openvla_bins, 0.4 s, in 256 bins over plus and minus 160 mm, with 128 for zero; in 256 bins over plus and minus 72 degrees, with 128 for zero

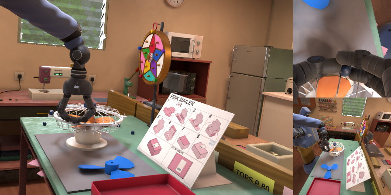R -277 97 1253, -10 98 16, -99 -9 -10, 1, tips 0 -12 158, 15 1 154, -15 21 160. Base. Camera 1333, 10 -98 -16

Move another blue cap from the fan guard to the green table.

128 122 127 128 128 128 0 128 130 128 128 127 128 128 125 127 128 128 128
